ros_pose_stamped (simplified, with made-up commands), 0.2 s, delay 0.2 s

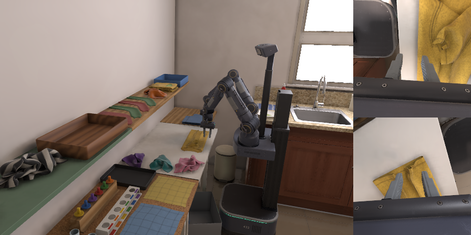R 455 -228 834, 0 0 -100, -94 33 0, 37. L 387 65 834, 0 0 -100, 100 -5 0, 36. Base. Camera 70 2009 1670, 27 -90 -33, -96 -29 1
right_pose: {position: {x: 0.4548, y: -0.2278, z: 0.8343}, orientation: {x: -0.578, y: 0.816, z: 0.001, w: 0.002}}
right_gripper: {position: 0.0365}
left_pose: {position: {x: 0.3874, y: 0.0651, z: 0.8339}, orientation: {x: -0.726, y: -0.688, z: 0.000, w: 0.001}}
left_gripper: {position: 0.0361}
base: {forward: 0.0000, left: 0.0000, turn_left: 0.000}

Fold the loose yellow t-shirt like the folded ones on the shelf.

right_pose: {position: {x: 0.4494, y: -0.2263, z: 0.8325}, orientation: {x: -0.534, y: 0.845, z: 0.002, w: 0.014}}
left_pose: {position: {x: 0.4076, y: 0.0498, z: 0.8332}, orientation: {x: -0.766, y: -0.643, z: 0.000, w: 0.001}}
base: {forward: -0.0001, left: 0.0001, turn_left: 0.000}
